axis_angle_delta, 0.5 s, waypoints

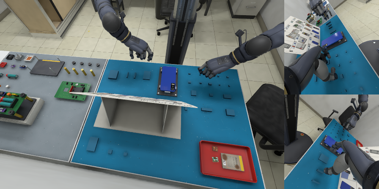R 314 -169 129, 1 0 -100, -13 99 0, 71, tips 15 4 124, 23 89 125, 6 90 126, -10 40 66, -21 39 60. L 307 181 86, -7 -2 -100, -28 96 0, 22, tips 17 -21 106, 17 -72 108, 6 -44 74, -10 -40 66, -21 -39 60. Base. Camera 803 6 649, -46 -18 -87, -27 96 -5

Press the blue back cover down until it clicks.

right position: -0.2 -1.2 0.3; rotation: 0.41 0.91 0.10 0.1; gripper: 7.1; thumb: 0.0 0.0 0.0; index: 0.0 0.1 0.1; middle: 0.0 0.0 0.0; little: 0.1 0.0 -0.1
left position: 0.0 0.0 0.0; gripper: 2.1; thumb: 0.0 0.0 0.0; index: 0.0 0.0 0.0; middle: 0.0 0.0 0.0; ring: 0.0 0.0 0.0; little: 0.0 0.0 -0.1
base: 0.0 0.0 0.0
